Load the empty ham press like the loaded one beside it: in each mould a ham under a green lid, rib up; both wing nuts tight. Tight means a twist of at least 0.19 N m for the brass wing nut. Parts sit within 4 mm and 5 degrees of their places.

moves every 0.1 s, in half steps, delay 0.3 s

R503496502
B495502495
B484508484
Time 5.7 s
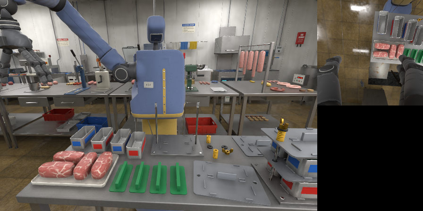C518 R368523409500600499600500496152t500408677i515590678m485590678e353423521

B471514472
R507490515 B465518466
B469516470
B481509481
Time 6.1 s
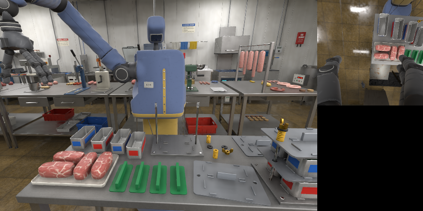C518 R365524416500600500600500493152t500408677i515590678m485590678e354423527

hold
hold
hold
hold
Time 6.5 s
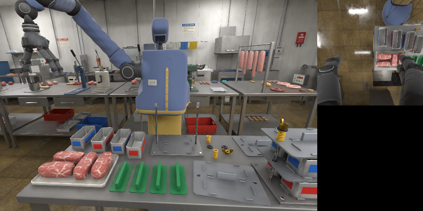C518 R363521440500600499599500486152t500408677i515590678m485590678e359423550

hold
hold
hold
hold
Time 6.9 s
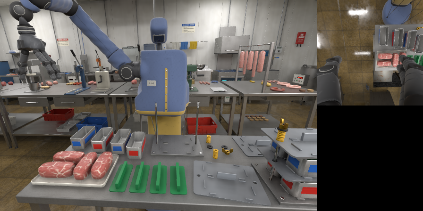C518 R362522438500600499599500486152t500408677i515590678m485590678e359423551

hold
hold
hold
R505490504e495496496
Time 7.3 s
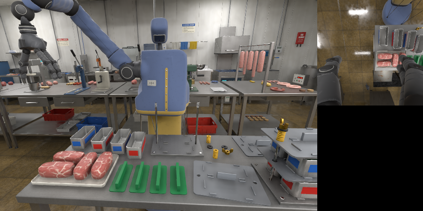C518 R362523437500600500599500486152t500408677i515590678m485590678e359424550

R503480502e495486496
R502468501e495474496
R502458501e495466496
R503446502e500458497
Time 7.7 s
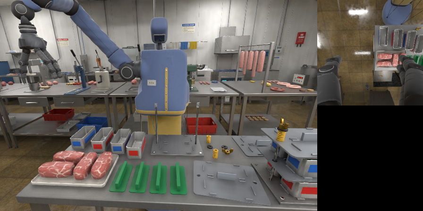C518 R362522438500600499599500486152t500408677i515590678m485590678e359423550

R503444502e501456498
R503446502e500458497
R503452502e498460496
R503458502e495462496
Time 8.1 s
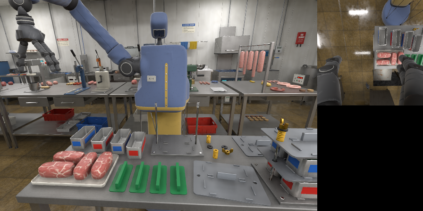C518 R362512438500600499599500486152t500408677i515590678m485590678e359415550

R503458502e494462495
R503456502e494460495
R503450502e498458496
R503452502e497460498
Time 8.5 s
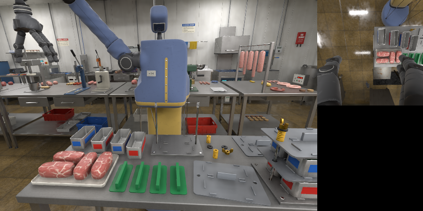C518 R362503438500600500599500486152t500408677i515590678m485590678e360406550

R503456502e495462496
R503458502e494462495
R503454502e495460496
R503454502e495460496
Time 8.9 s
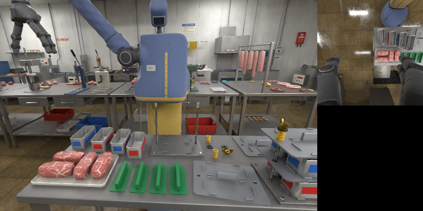C518 R362494438500600499599500486152t500408677i515590678m485590678e360396550

R503454502e495460496
R503454502e495460496
R503456502e494462495
R503464502e489466494
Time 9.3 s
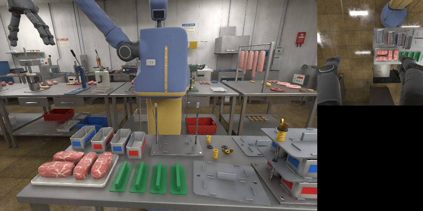C518 R362483438500600500599500486152t500408677i515590678m485590678e360385550

R503478502e491478496
Re494492495
hold
hold
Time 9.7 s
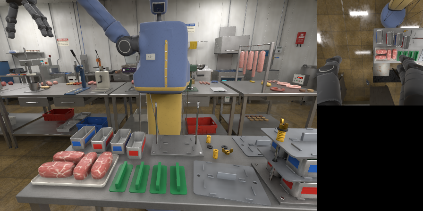C518 R362477438500600500599500486152t500408677i515590678m485590678e359379550

R506494502
hold
R503494502
R502494504
R501496506
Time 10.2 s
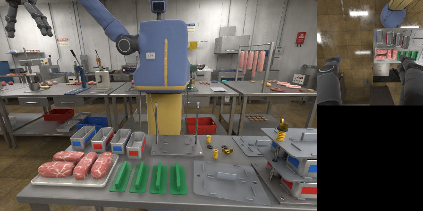C518 R362477438500600500599500486152t500408677i515590678m485590678e359377550

R500496507498500499500
R497494508
R496494509497500498500
R496494509
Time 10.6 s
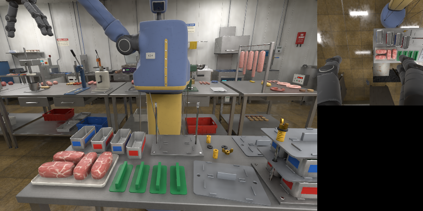C518 R362476438500600499599500486152t500408677i515590678m485590678e359377551

R494494511497498498500
R494492511
R493492512497498498500
R493492512497500498500
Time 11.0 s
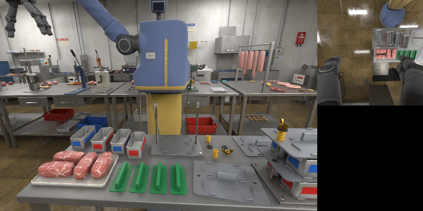C518 R360476439502600498599498486152t500408677i515590678m485590678e356379554

R492494514495500496500
R491494516495498496500
R490494517495498496500
R490492517495498496500e488514526
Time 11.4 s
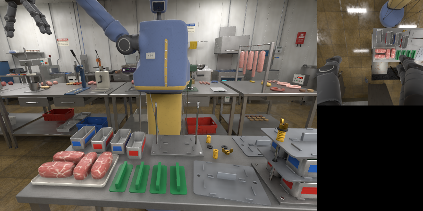C518 R358475441504600495599496487152t500408677i515590678m485590678e354381559

R491492518495498496500
R491494518495498494500
R490494517495498494500
R489496519494498495500
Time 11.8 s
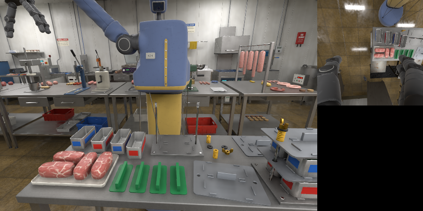C518 R355474444507599492599492489152t500408677i515590678m485590678e351384565

R489496519494498495500
R490496520494496495500
R491496518492496494500
R491498518492496494500e479528535
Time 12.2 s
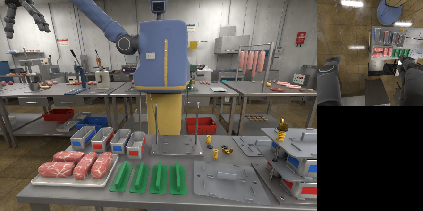C518 R352474448511599487599488491152t500408677i515590678m485590678e347389573

R491500518492494494500
R493500520492494494500
R494502518493494492500
R493502517492494491500
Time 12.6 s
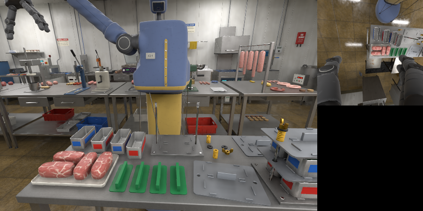C518 R350474451516597483598483494152t500408677i515590678m485590678e344394578

R494502515490494493500
R497504515490494493500
R499504514490494493500
R500506513490492493500
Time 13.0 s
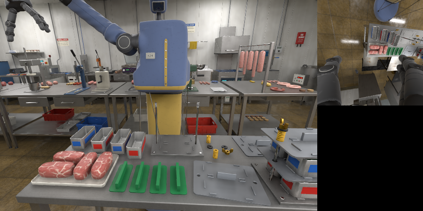C518 R348475454522595478597478500152t500408677i515590678m485590678e339401586

R502506511490490493500
R503506510489490492500
R505506506488490493500
R505508506488490493500
